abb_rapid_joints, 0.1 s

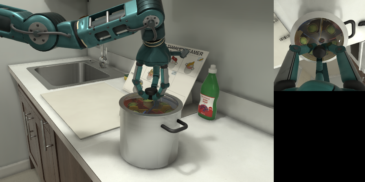R joints 98 71 39 39 -100 109, 62 -605 196, -1 1 -100, -96 29 1, 15, tips 0 -17 151, 12 7 151, -14 8 151. Torso joints 738. Camera -593 -561 449, 94 0 -35, 1 -100 2
MoveAbsJ [98.1,70.8,38.7,39.5,-99.9,109.2], vmax, fine, tool0;
g_MoveTo 14.6;
Set_thumb [0.0,-17.1,150.6];
Set_index [11.8,6.8,150.9];
Set_middle [-14.0,8.1,151.1];
Set_torso [738.3];

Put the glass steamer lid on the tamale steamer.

MoveAbsJ [98.1,70.7,38.8,39.4,-100.0,109.3], vmax, fine, tool0;
g_MoveTo 19.8;
Set_thumb [0.0,-20.6,151.0];
Set_index [13.9,8.5,151.3];
Set_middle [-16.3,9.6,151.5];
